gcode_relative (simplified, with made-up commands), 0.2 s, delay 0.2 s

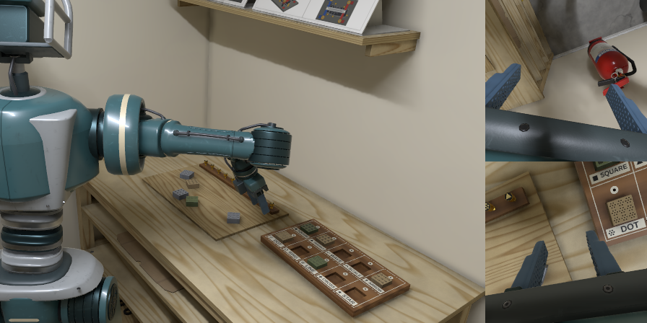R 259 -552 973, 16 -37 -91, -91 -41 0, 51. L 316 156 1373, 0 0 -100, 0 100 0, 110. Base. Camera -1032 -379 1688, 91 -8 -41, -7 -100 5

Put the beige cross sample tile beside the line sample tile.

T1 G91 G1 X38.6 Y27.7 Z-1.1 A-0.1 B0.0 C-1.3 S50.6
